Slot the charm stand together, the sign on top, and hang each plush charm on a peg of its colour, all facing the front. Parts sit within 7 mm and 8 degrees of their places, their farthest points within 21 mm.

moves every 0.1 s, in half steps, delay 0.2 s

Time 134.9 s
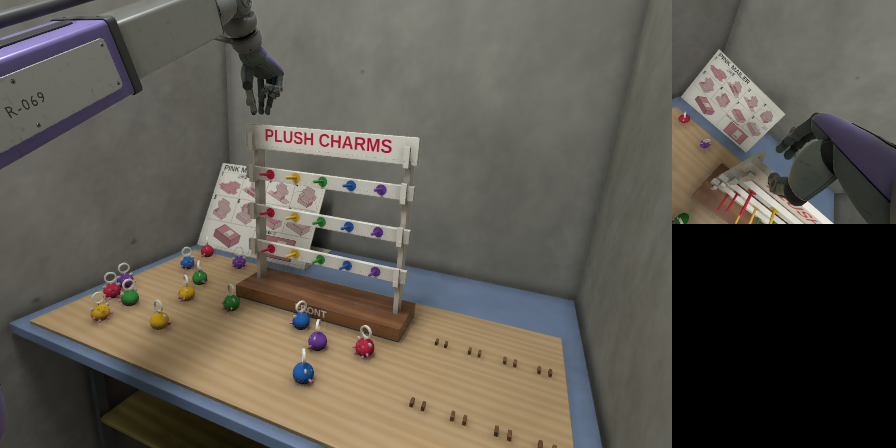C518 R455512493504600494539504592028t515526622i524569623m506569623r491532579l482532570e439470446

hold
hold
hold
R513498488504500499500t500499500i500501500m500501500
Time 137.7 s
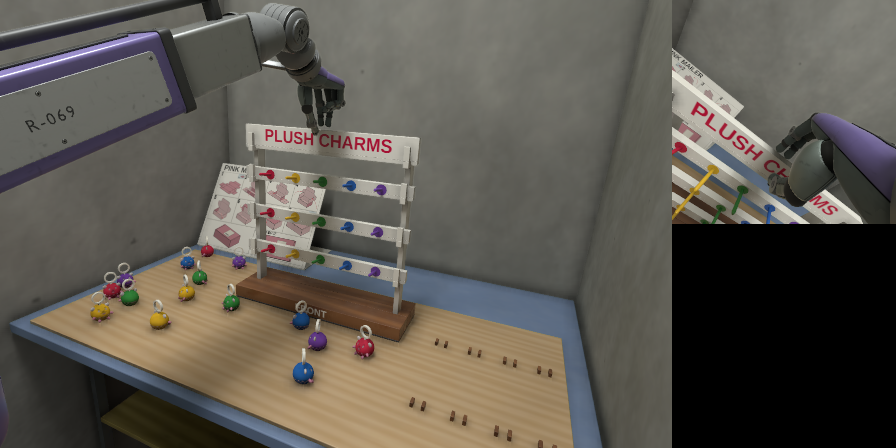C518 R491517467513595527541470586030t515525622i524570623m506570623r491532579l482532570e462486409

R503512497
R503508499
R503504503
R504504506
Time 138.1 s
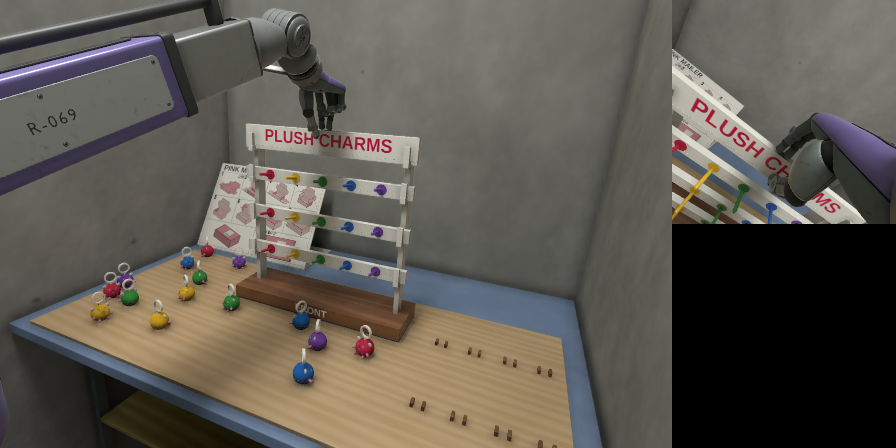C518 R492519467513595528541469586030t515525622i524570623m506570623r491532579l482532570e463488409

R504502506
R503500503
R502498501
R500494500m500501501
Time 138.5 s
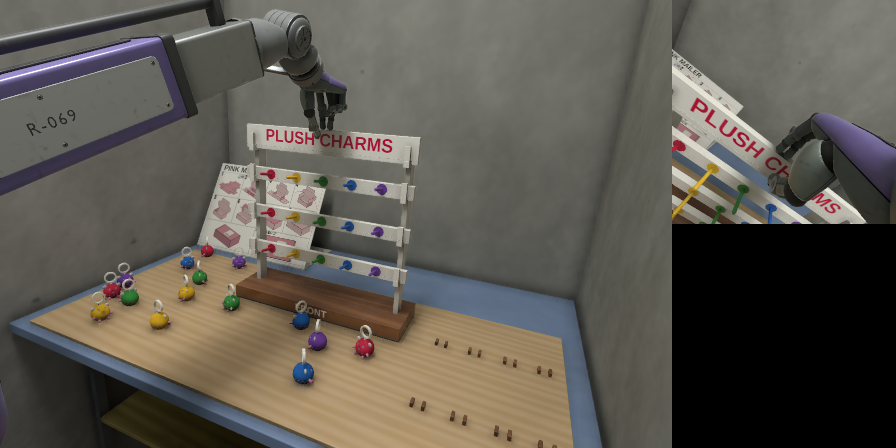C518 R492519468513595528541469586030t515525622i524570623m506569622r491532579l482532570e464488410

R501490498
R501488498
R501490498
hold
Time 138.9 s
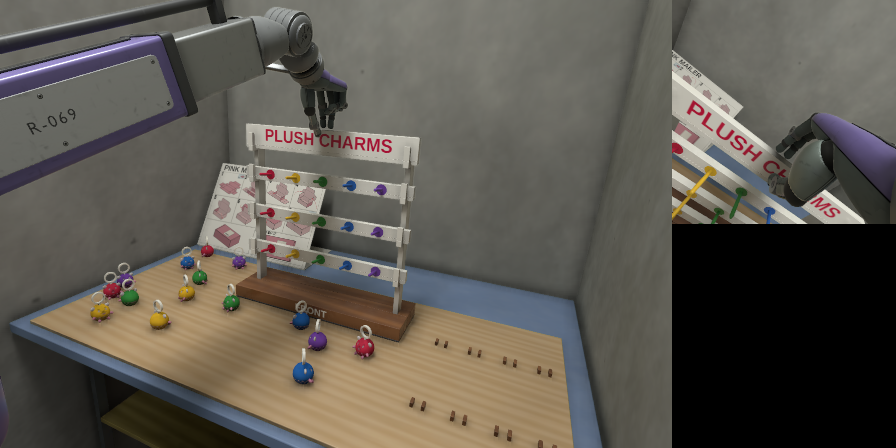C518 R492518469513595527541470586030t515525622i524570623m506570623r491532579l482532570e464486410

hold
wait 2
R497502490
R497506484
R498508487
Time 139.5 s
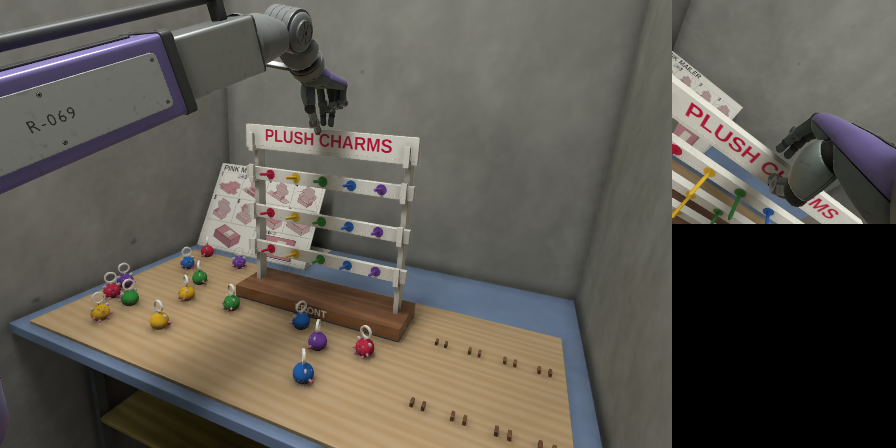C518 R492517469513595527541470586030t515525622i524570623m506570623r491532579l482532570e464486410

R500508494
R501504503
R502502505
R504500506
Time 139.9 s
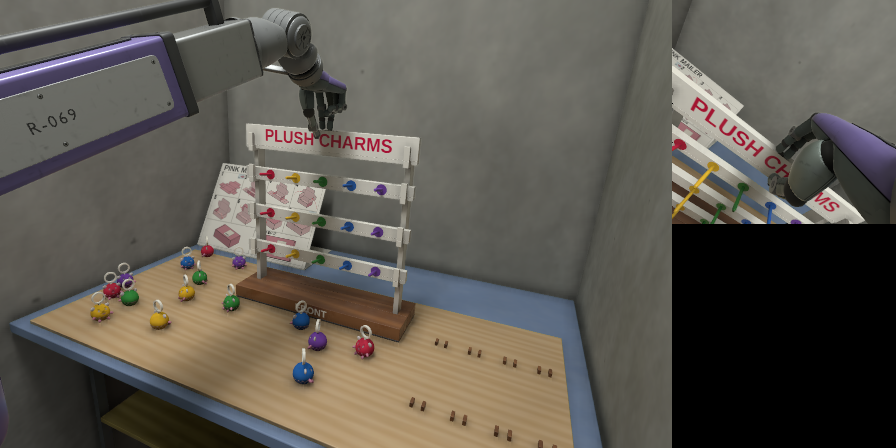C518 R492519467513595528541470586030t515525622i524570623m506571623r491532579l482532570e463488409

R503498503
R502496501
R500492500
R501488498
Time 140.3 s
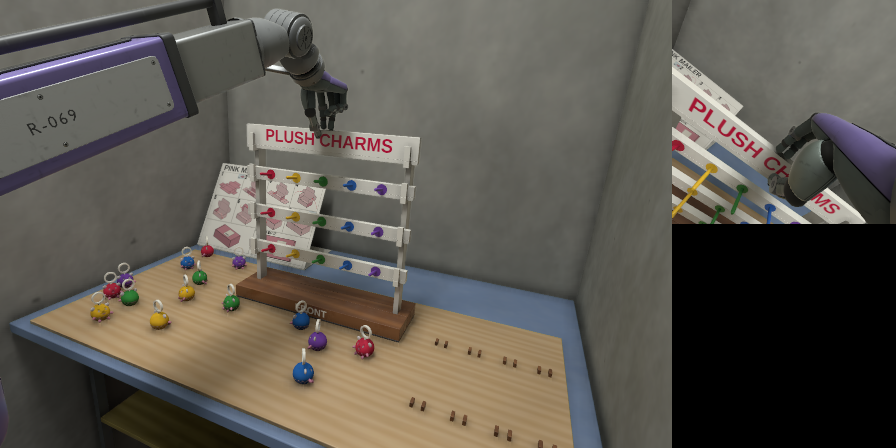C518 R493519468513595527541470586030t515525622i524570623m506570623r491532579l482532570e464487410

R499488497
R499490497
hold
R501498498
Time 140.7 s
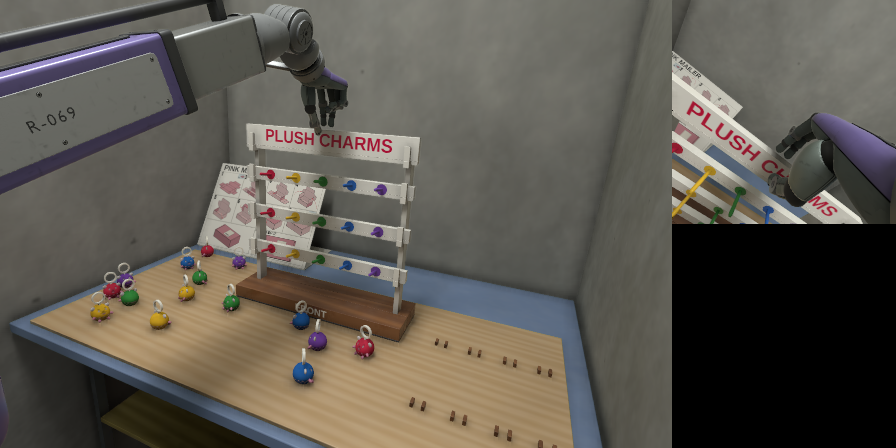C518 R492517468513595527541470586030t515525622i524570623m506570623r491532579l482532570e464486410

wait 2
R500506494
R499512491
R500512494
R501506498
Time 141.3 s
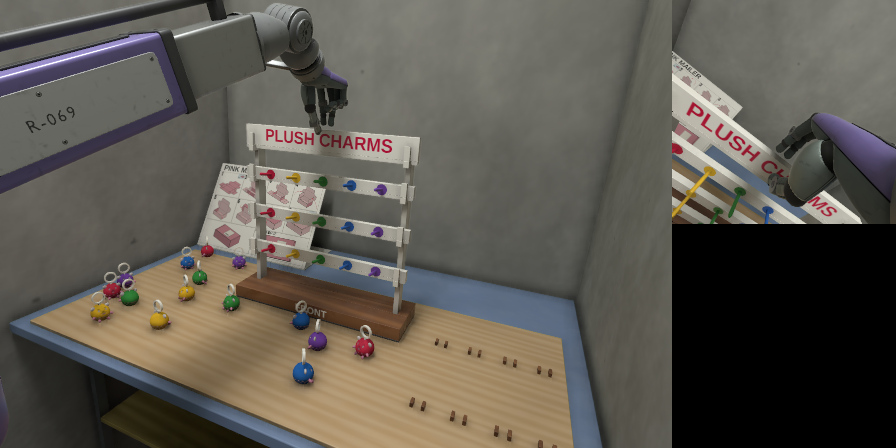C518 R493518468513595527541470586030t515525622i524570623m506570623r491532579l482532570e464487409

R502502501
R503500503
R503498503
R502494501
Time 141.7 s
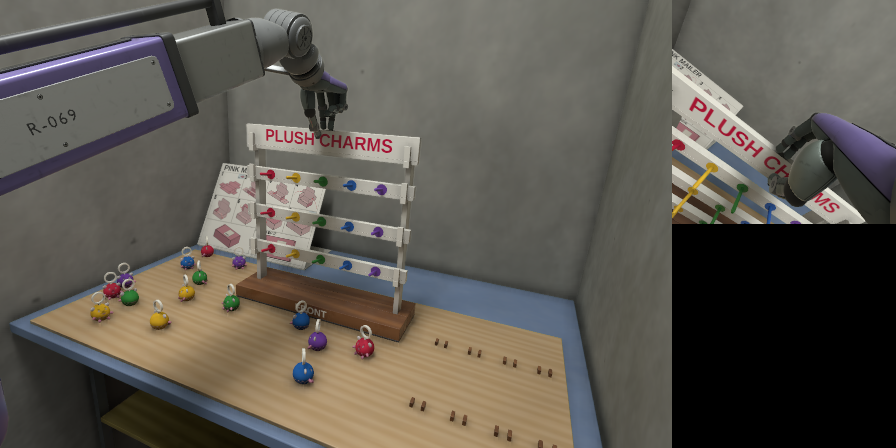C518 R493519468513595528541469586030t515525622i524570623m506570623r491532579l482532570e464488409

R501490498
R499486497
hold
R501494498
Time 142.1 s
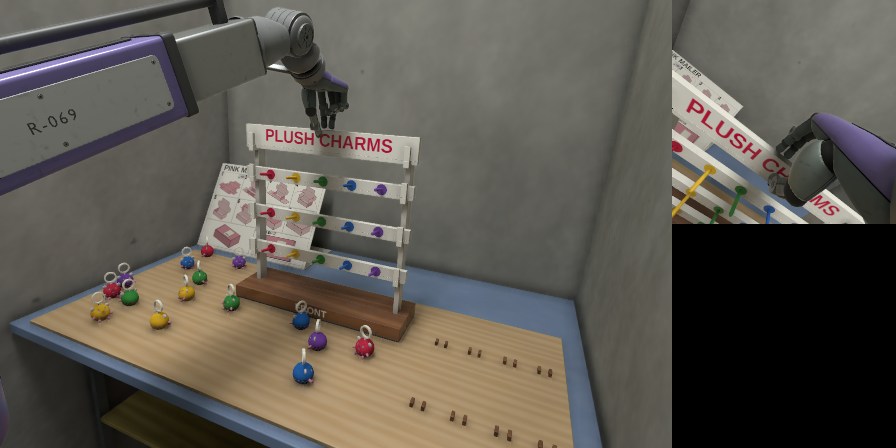C518 R493518468513595527541470586030t515525622i524570623m506570623r491532579l482532570e464486410

hold
hold
hold
R500488494502504501500t500496500i500504500m500504500
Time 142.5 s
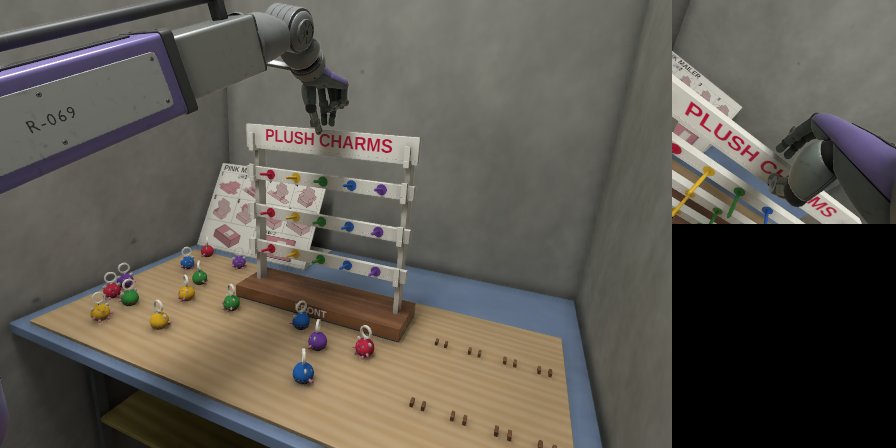C518 R493517468513595527541470586030t515525622i524570623m506570623r491532579l482532570e464486410

R501480490504508501500t500493500i500507500m500507500
R504482482506518502500t500492500i500508500m500508500
R506492477509526505500
R508502471513534507500
R509510467513536507500
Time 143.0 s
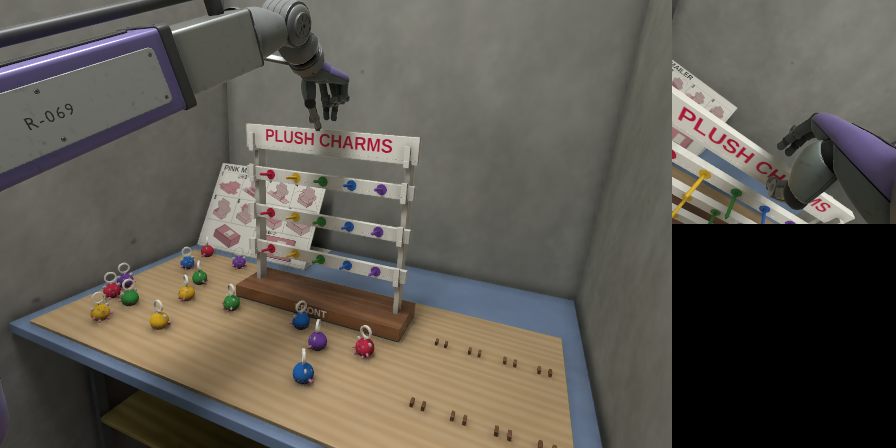C518 R493514467514595529547468582042t515519622i524576623m506576623r491532579l482532570e463484409

R510518465511536506500
R511528464511536506500
R509542463510538508500
R510554461508538507500
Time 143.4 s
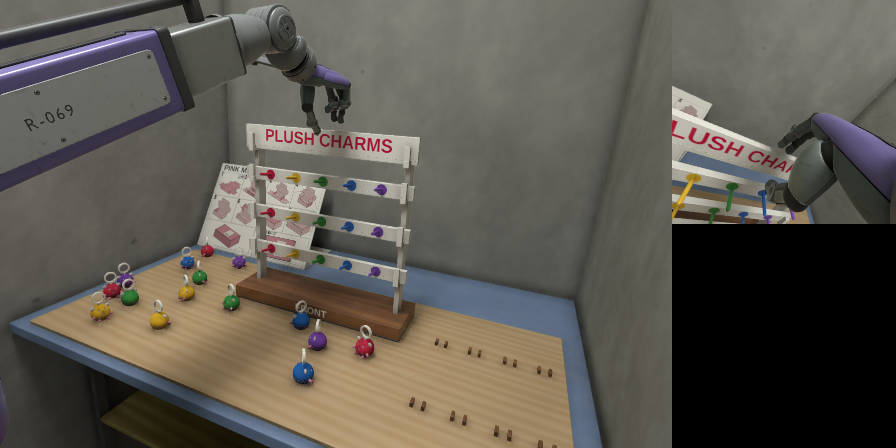C518 R495516461517593533567465565047t515517622i524578623m506579623r491532579l482532570e457488404

R510572461508538507500
R510586459508538507500
R514594460507538509500
R515594463507536509500
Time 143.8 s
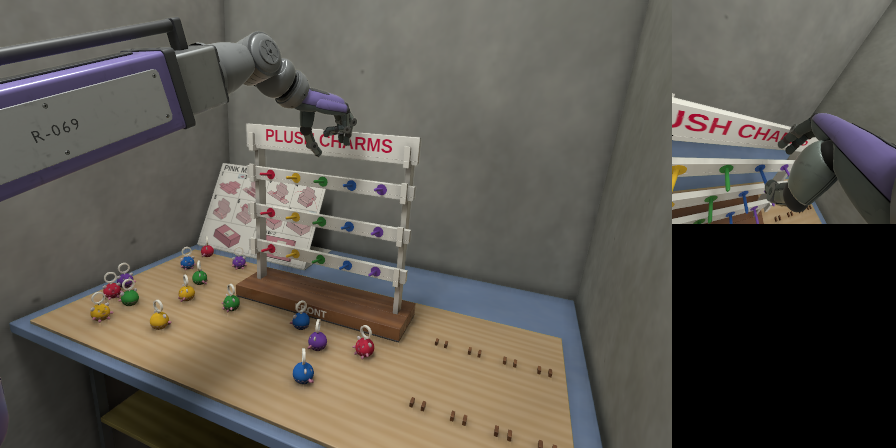C518 R498531452522591534586465538047t515517622i524578623m506579623r491532579l482532570e451503400

R517594464507536509500
R518590466507538509500
R520590467509538512500
R520590467509536512500
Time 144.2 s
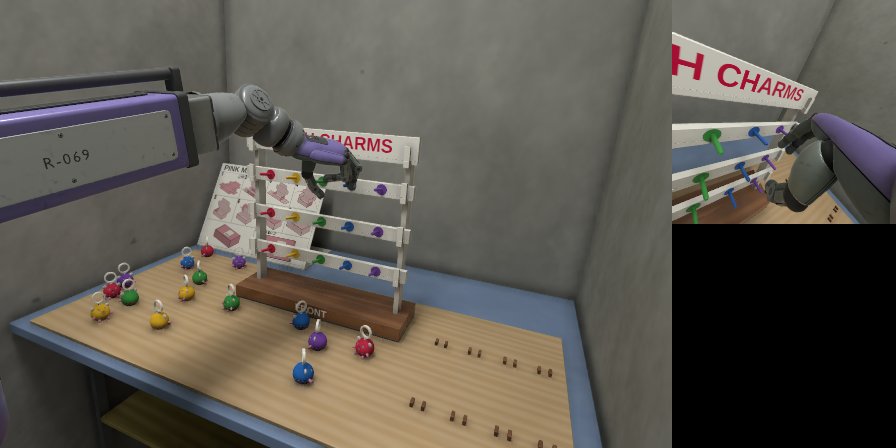C518 R501551444525591534594470512047t515517622i524578623m506579623r491532579l482532570e449519400

R518590466509536512500
R520586469509536512500
R520586467509538512500
R522586468509536512500
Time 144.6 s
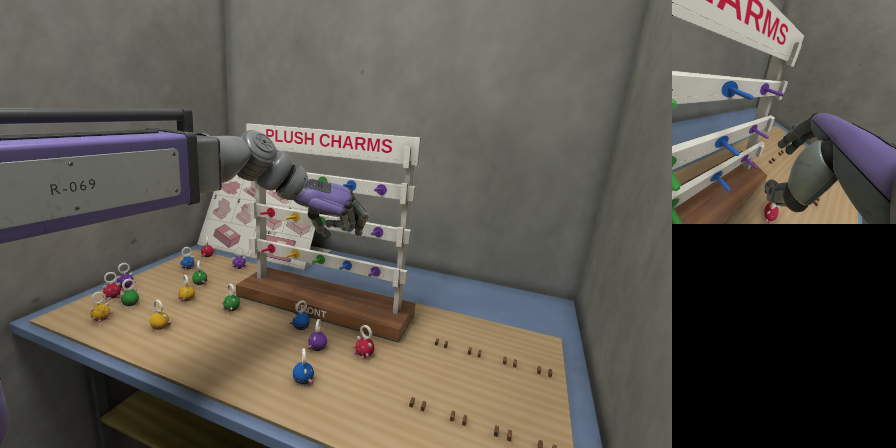C518 R505568438526590533596476488047t515517622i524578623m506579623r491532579l482532570e451530401

R521586469509536512500
R521586469509536512500
R521586469509536512500
R521586469509536512500
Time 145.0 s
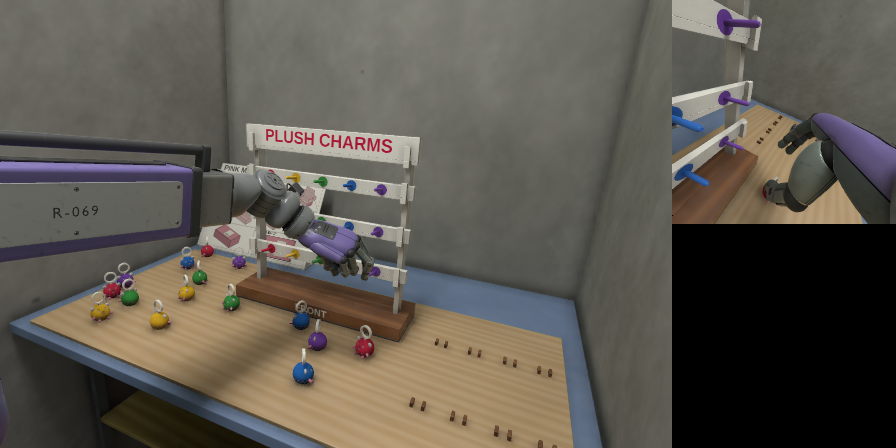C518 R509587432528590533591486461047t515517622i524578623m506579623r491532579l482532570e455543403

R521584476509532512500
R521580482507528511500
R517566493504518506500
R512544502
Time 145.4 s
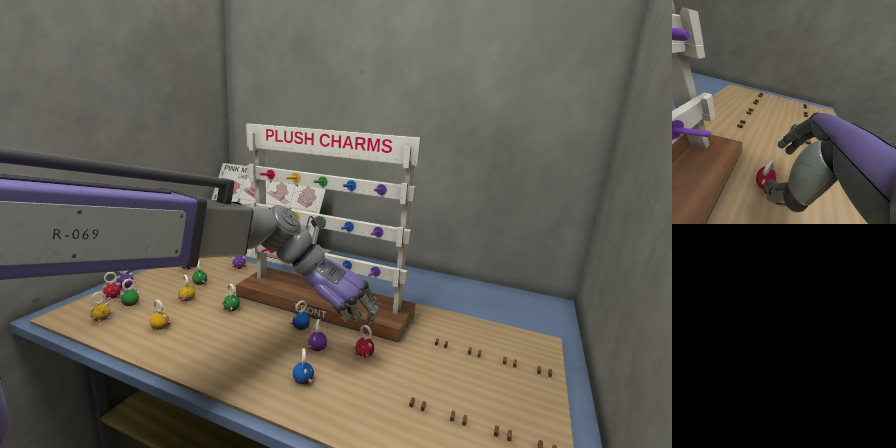C518 R514608425529590532577498437047t515517622i524578623m506579623r491532579l482532570e463560406

R507522505
R502506501499500502500
hold
hold
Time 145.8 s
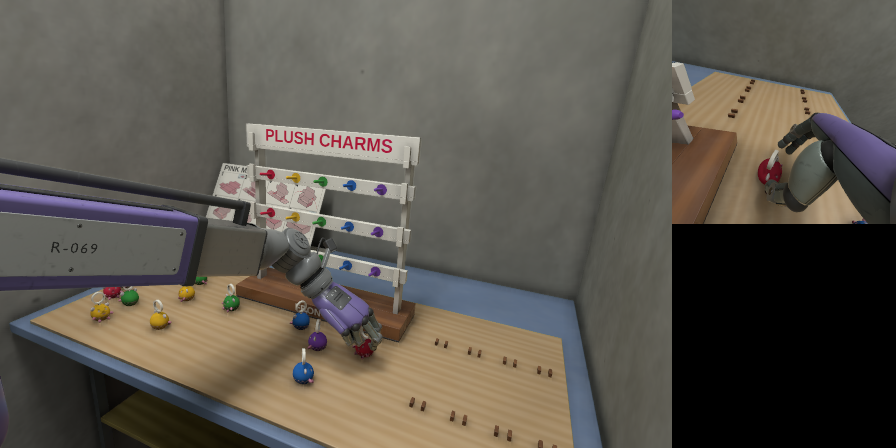C518 R517616426529590531574500432047t515517622i524578623m506579623r491532579l482532570e465565408

hold
R503512503
R506524508t500502500i500498500m500497499
R506530508t500506500i500495500m500494499
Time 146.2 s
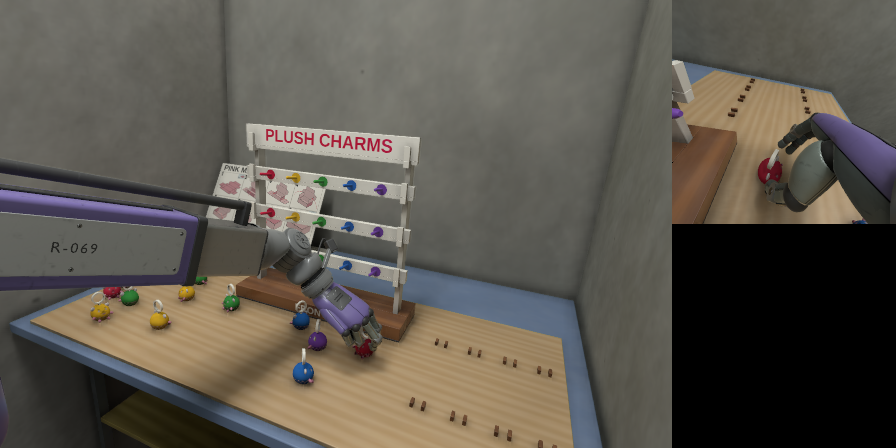C518 R517617426529591531574500432047t515517622i524578623m506579623r491532579l482532570e465565408

R504528508t500509500i500492500m500491500
R503516503t500509500i500495500m500496500
Rt500503500i500496500m500496500
R499500497t500499500i500501500m500499500
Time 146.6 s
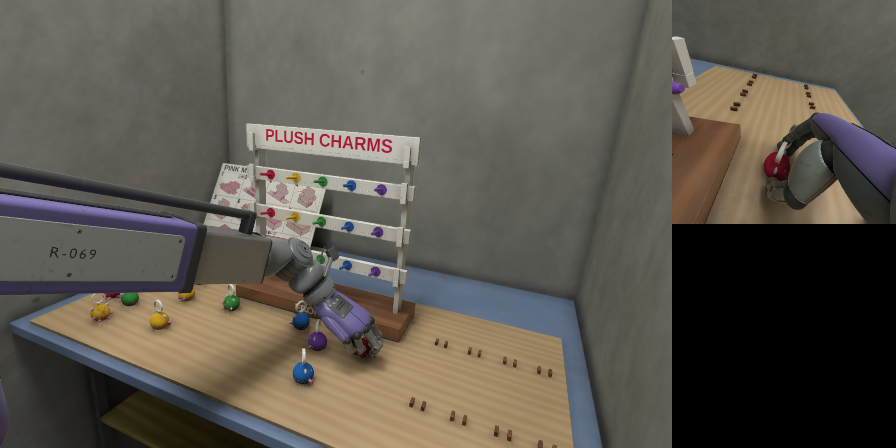C518 R518622427529591531574500432037t515521622i524574623m506574623r491532579l482532570e466570410

Rt501504499i500498500m500496499r500499498l501500499
Rt501510497i499496499m500495498r500499496l501499496
Rt500507498i499496500m500496499l502499496
Rt500508498i499495499m500495499r500499496l502499496
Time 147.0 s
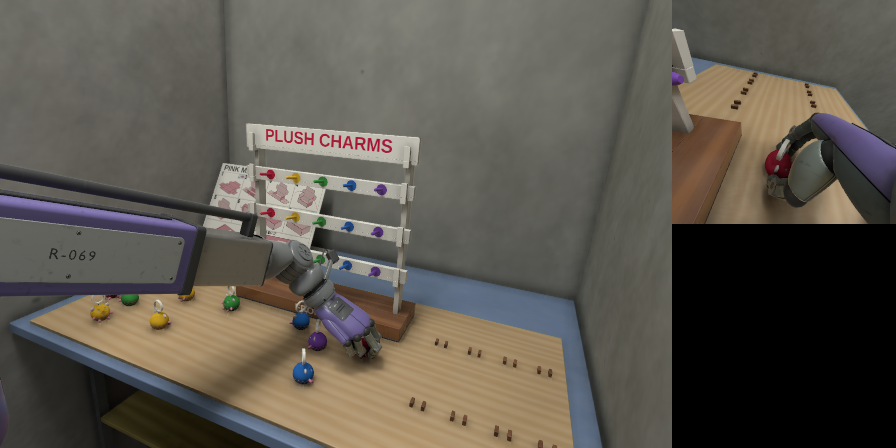C518 R518623427529591531574500432034t515523622i524573623m506571623r491532579l482532570e466570410

Rr500499496l501499496
Rr500499496l501499496
Rt500508498i500496500r500499496l501499496
R500496500t500509498r500499496l501500496
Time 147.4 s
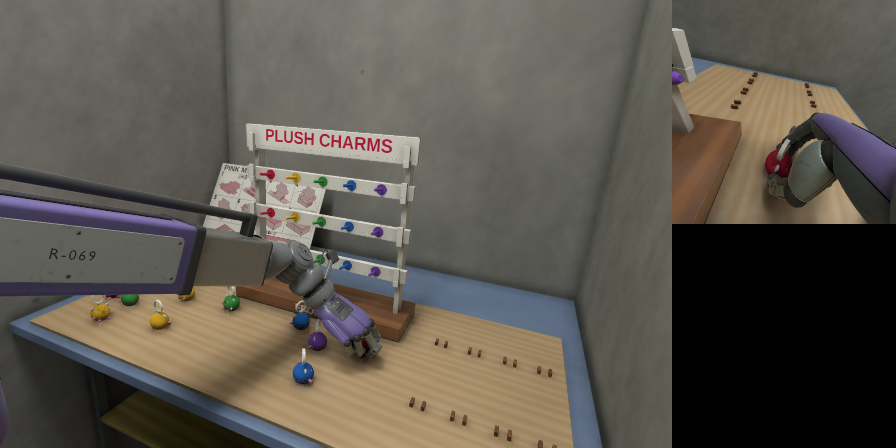C518 R518623427529591531574500432031t515524622i523571623m507570623r491530574l483531564e466570410

R500480500r500499496
R495464502498498499500i500495499m499495499r500499496
R471450517498492499500r500499496l500500498
R445446536498486499500r500500496
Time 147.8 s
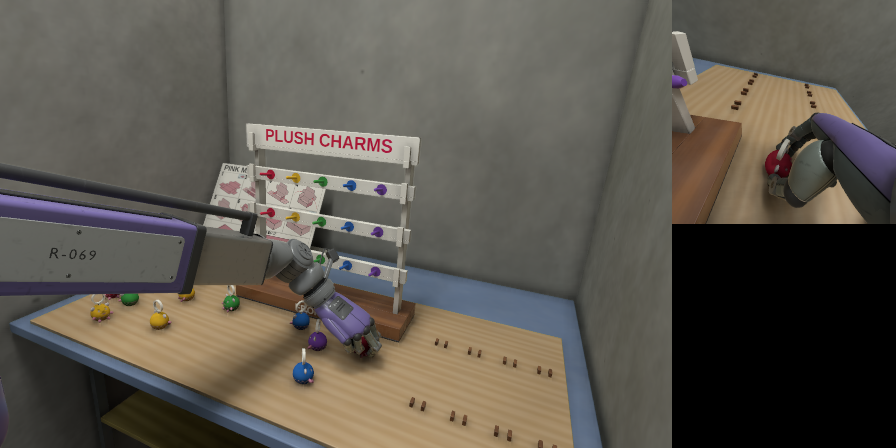C518 R518622428528591531574500432032t515524622i524571623m507571623r492529570l484530560e466569410

R424448547498482499500t501510497r500500496l500501499
R415452555498482499500t501511497i499495499m500494498r500500496l500501499
R412460556497482501500
R410464557497482501500r500500497
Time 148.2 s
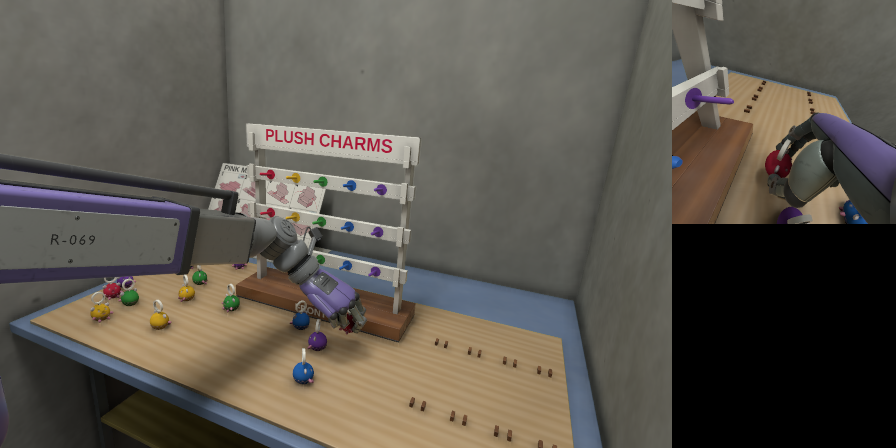C518 R507611434526591532579498439031t515524622i524571623m506570623r492529567l484530557e457560413

R408468557497482501500
R407472558499482502500
R407476558501484504500
R405482558501486504500
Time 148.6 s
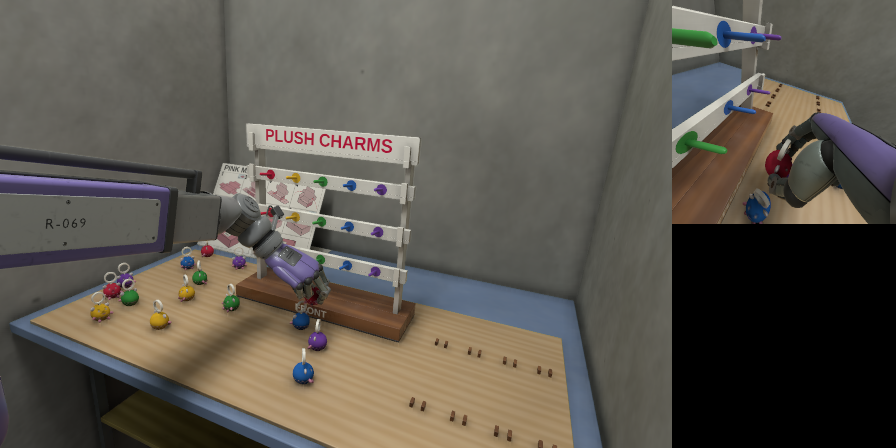C518 R488603447522592533586497450031t515525622i524571623m506570623r492528564l483531556e441554419

R405486558499486504500
R408490557499486504500
R423496556501488503500
R444502550501492503500
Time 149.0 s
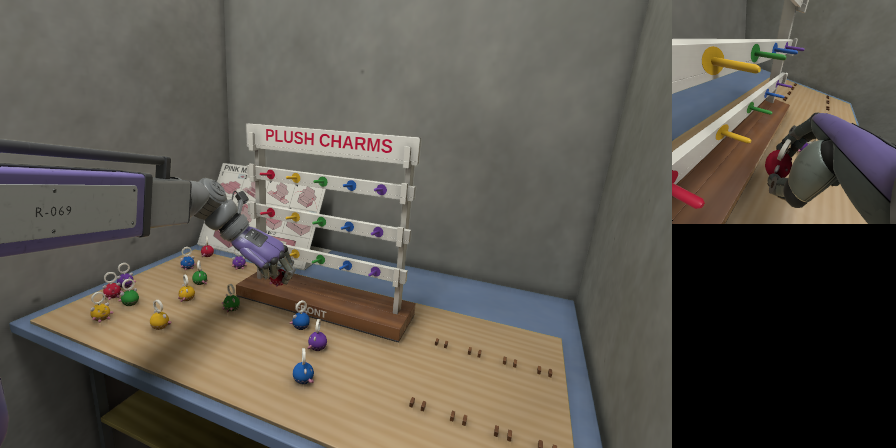C518 R468599460517593534591498459031t515525622i524571623m506570623r492529564l483531556e426550427

R474506544501496503500
R500506536501498503500
R509504518
R505500504
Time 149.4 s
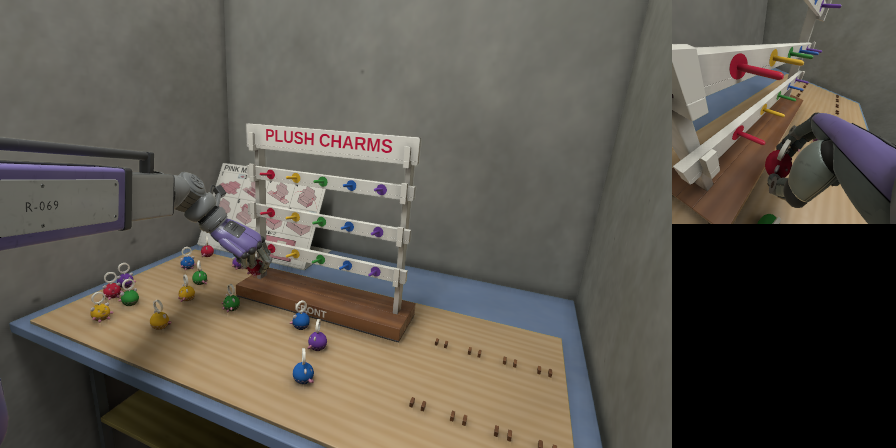C518 R455600471514593535594499465031t515525622i524571623m506570623r492529564l483531556e417550436

hold
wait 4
R503498497
hold
hold
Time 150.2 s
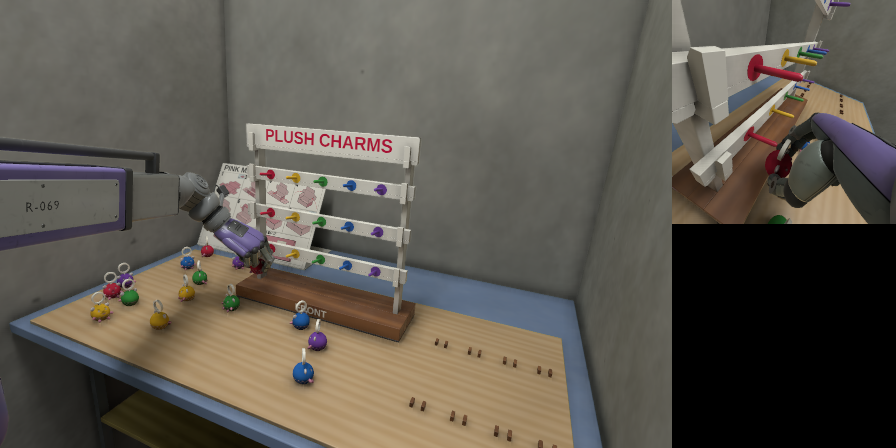C518 R456600474513593535594500465031t515525622i524571623m506570623r492529564l483531556e418550438

hold
R504500506500496500500
R510502514498492499500
R512502519496490499500
R514504522496490499500
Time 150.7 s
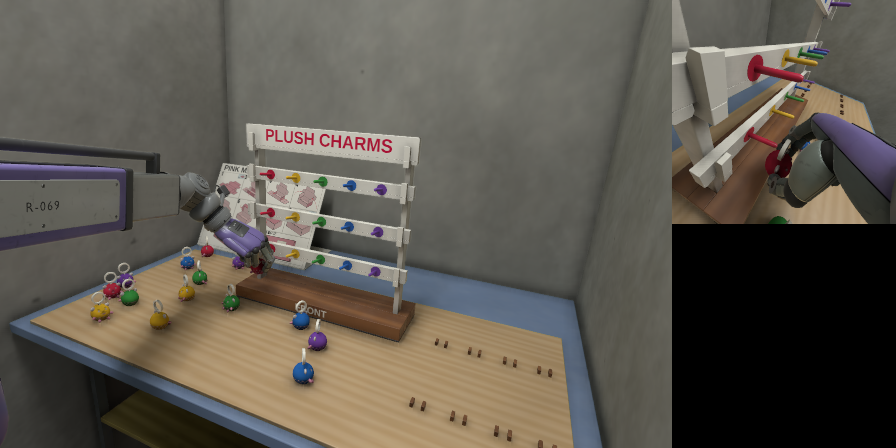C518 R457601474512593535594500466031t515525622i524571623m506570623r492529564l483531556e418551438

R514506522498492499500t500511497m500494498
R512506519
R508506513500498500500
R504506506t500508498i500496500m500495499
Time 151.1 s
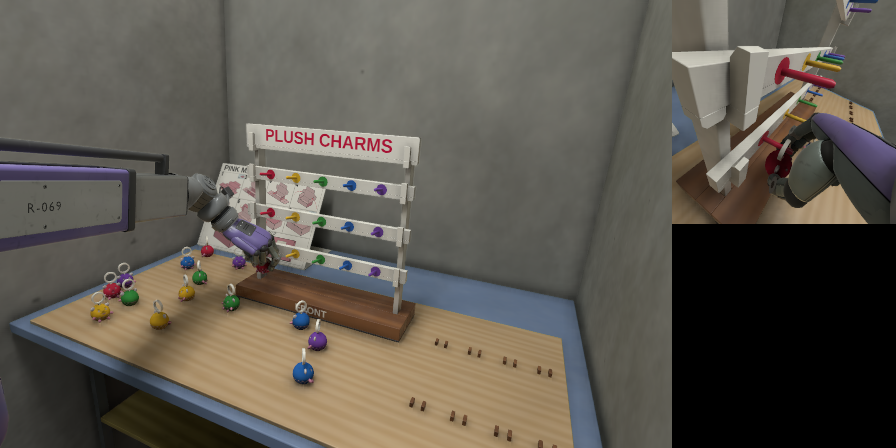C518 R459602479511594534596499473031t515525622i524571623m506570623r492529564l483531556e421552442

R502504501t500503500i500499500m500498500r500500499
Rt500499500i500501500m500501500r500500501
Rr499500500
Rr500500499
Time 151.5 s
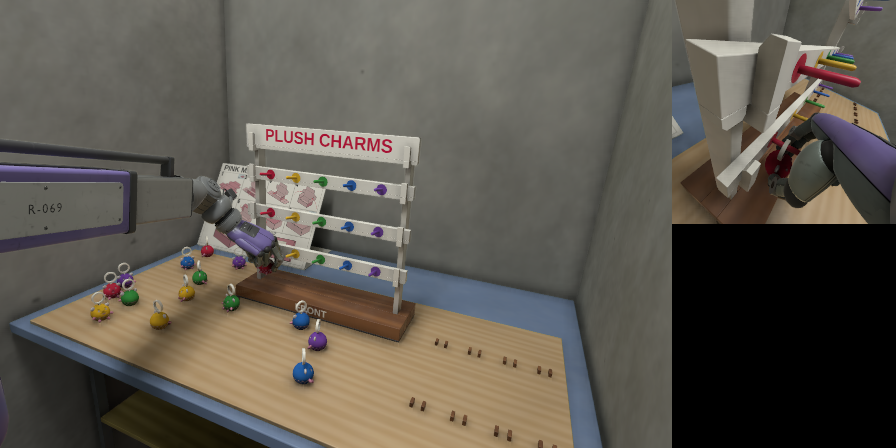C518 R460604481511594533596499473032t515524622i524572623m507571623r492529564l483531556e422553444

Rr500500499
Rt500499500i500501500m500501500
hold
Ri500501500m500502500
Rt500499500r500500502l500500502
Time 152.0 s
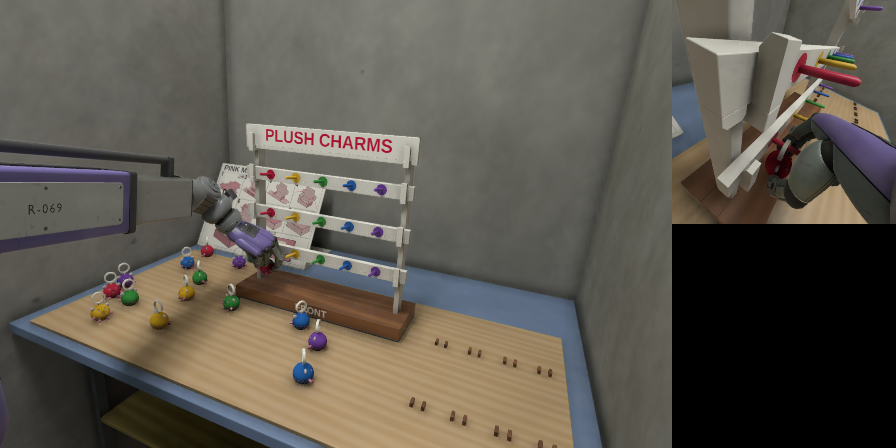C518 R460604481511594534596499473035t515523622i524573623m507572623r492528565l483531556e422553444

Rt500499500m500502500r500500505l500499505
Rr499502509l499500506
Rt500498500i500501500m500502500l499501510
Rt500498500i500502500r499502507
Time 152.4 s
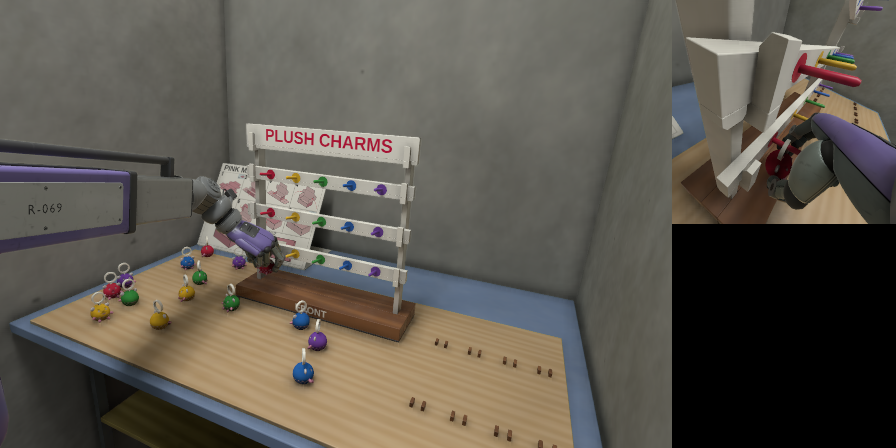C518 R460604481511594534596499473037t515522622i524574623m507574623r492528568l483531559e422553444

Rl500502507
Rr500501503l500501502
Rl500501502
Rl500500502
Rt500498500i500502500m500502500
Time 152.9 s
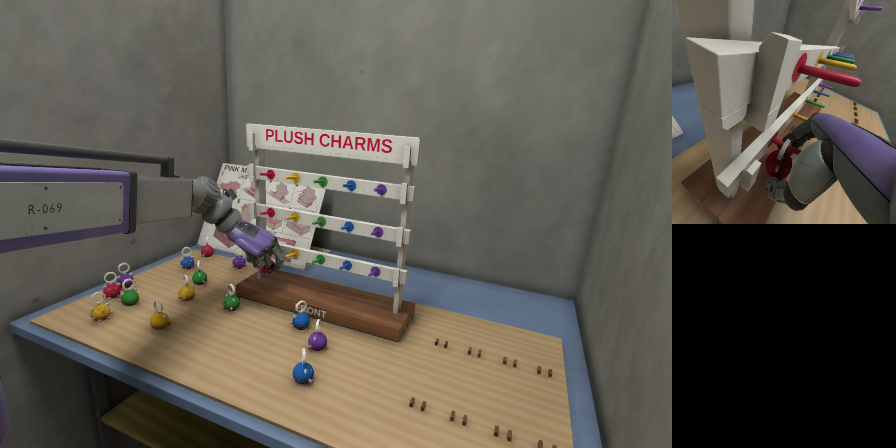C518 R460604481511594534596499473041t515520622i524576623m507576623r491531578l482532568e422553444

hold
Rl500500501
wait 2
R497498484t501498500i500501500m500501500
R490498467
R474496448503504499500
R456494440503508497500
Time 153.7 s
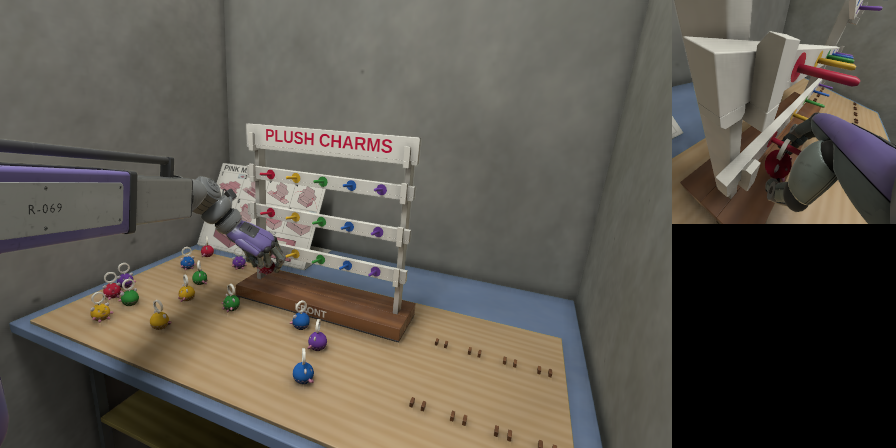C518 R460604480511594534596499473045t515518622i524578623m507578623r491531578l482532570e422553443

R427492449506516494500
R405494469509524493500
R392500483512528491500
R389506490512530491500
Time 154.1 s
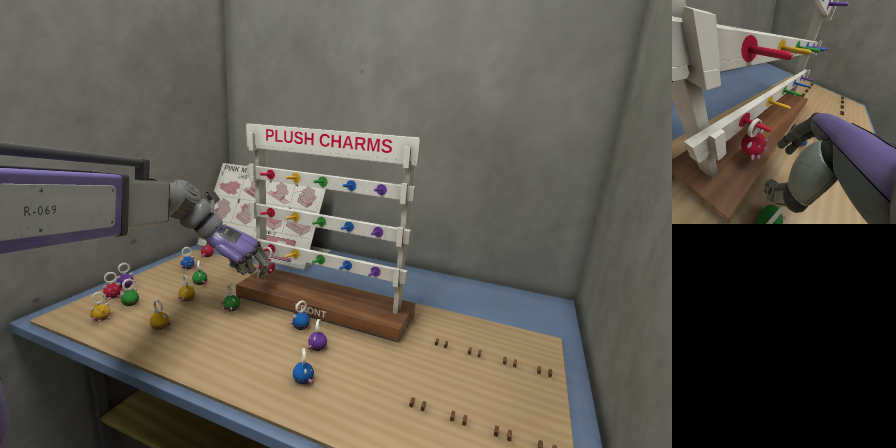C518 R451603470515592536595497467047t515517622i524578623m507578623r491531578l482532570e412553433

R391512497513530494500
R392520506512530496500
R393530515514530496500
R400536524514528496500
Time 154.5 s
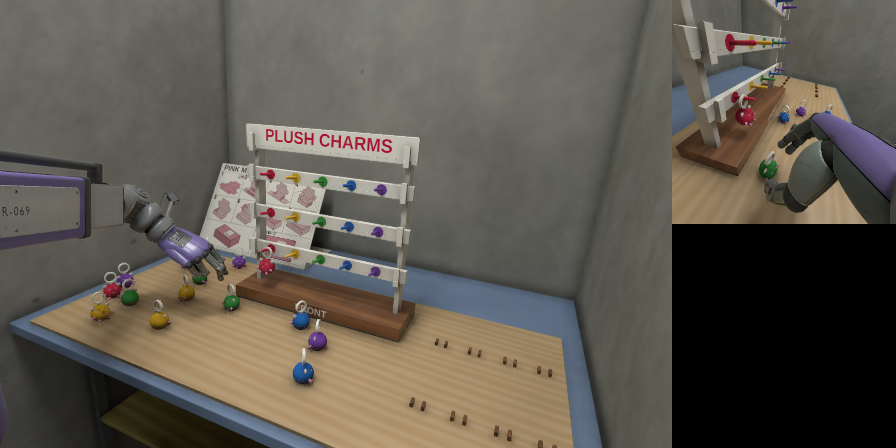C518 R425604468530587539584495446047t515516622i524578623m507578623r491531578l482532570e384558437

R424540528511522500500
R454542528508516501500
R484538522
R503530516
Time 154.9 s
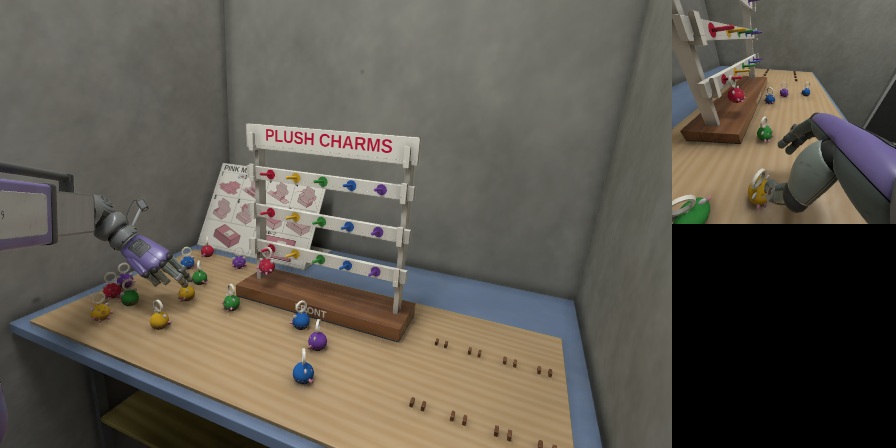C518 R409611472539582541573498432047t515516622i524578623m507578623r491531578l482532570e371565444

R507516509
hold
hold
hold
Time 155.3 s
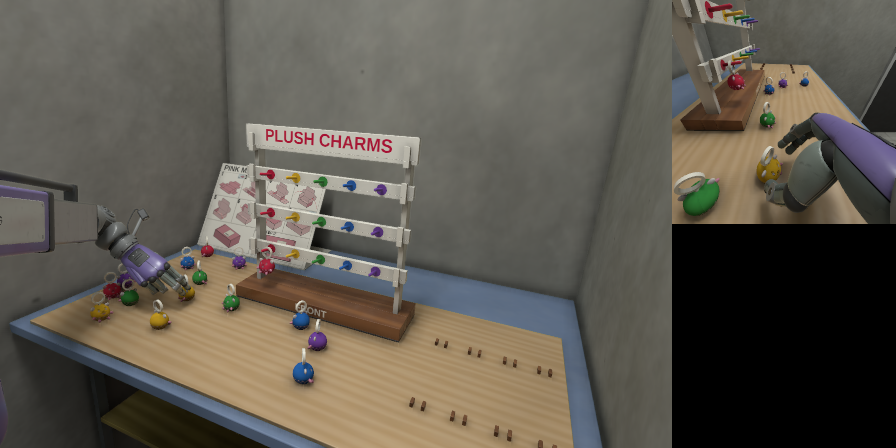C518 R407617476541582541571500430047t515516622i524578623m507578623r491531578l482532570e369571449

hold
R507510505
R513522511500502500500t500501500i500498500m500498500
R514528514t500505500i500495500m500494500
R512526513t500508500i500492500m500491500
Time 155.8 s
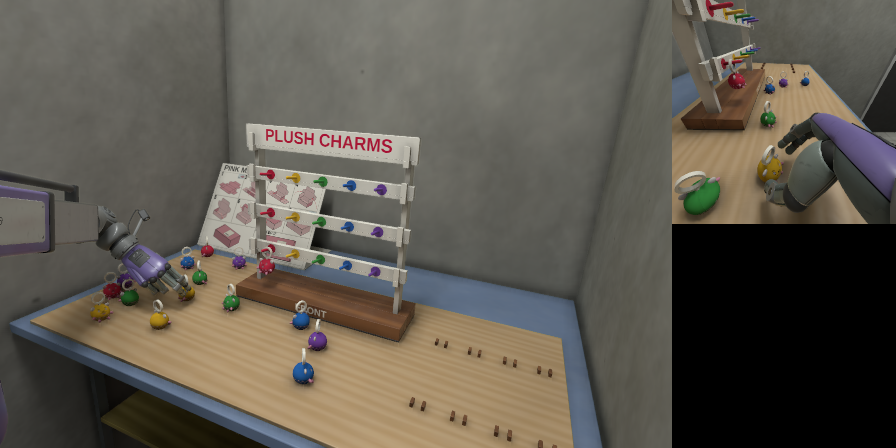C518 R408619477540582541571500430047t515516622i524578623m507578623r491531578l482532570e370573451

R510514508t500510500i500496500m500495500
Rt500503500i500496500m500494500
Rt500497500i500496500m500499500
Rt500501499i500499500m500497499
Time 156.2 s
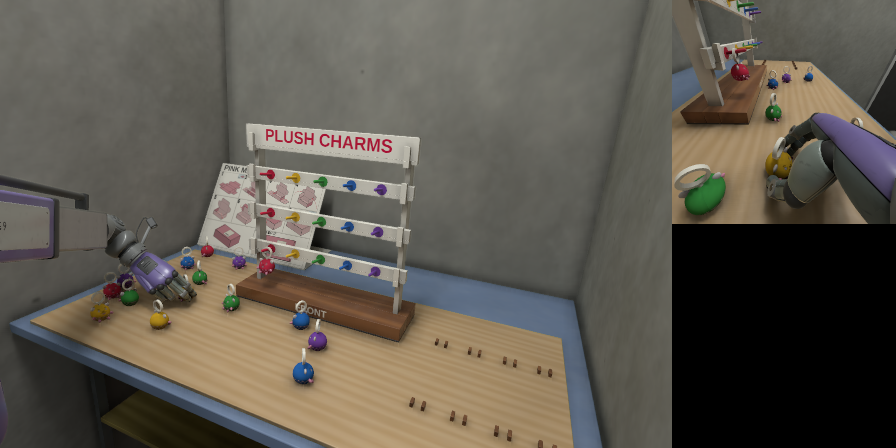C518 R410624479541582540571500429033t515523622i524572623m507571623r491531578l482532570e372576453

Rt500508498i499498500m499496499r500499496l501500498
Rt501514497i499498500m499494498l502499496
Rt501512497i499497499r500499496
Rt500512498i500494499m500493498r500499496l502500496
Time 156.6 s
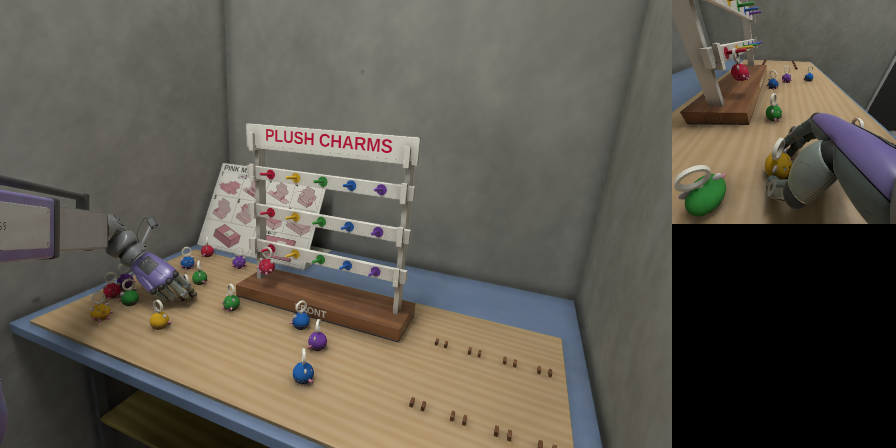C518 R410624479541582540571500429033t515522621i524571623m507570623r491531578l482532570e372576453

Rm500492498r500499496l501500496
Rr500499496l501499496
R501496498t500512497r500499496l501499496
R501486498r500499496l501500496
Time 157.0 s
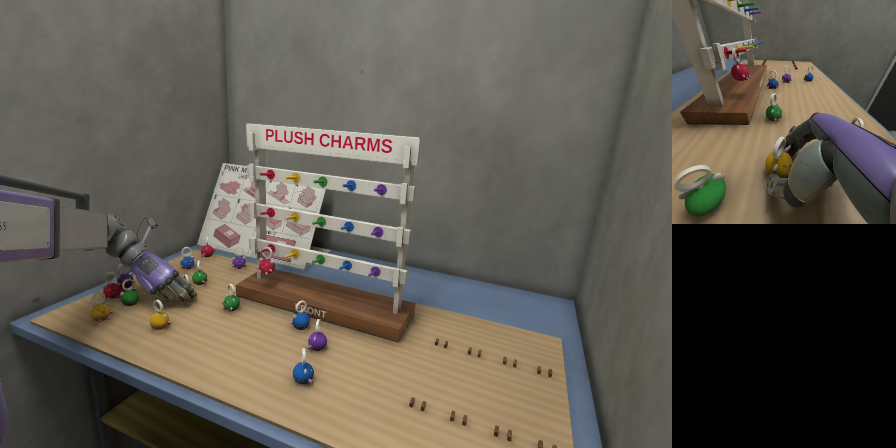C518 R410623479541582540571500429031t515524622i524571623m506569623r491530573l483531564e372576453

R503472497
R517458495499496502500r500499496l500500498
R534450493499490502500r500500496l500500498
R553452487500486500500
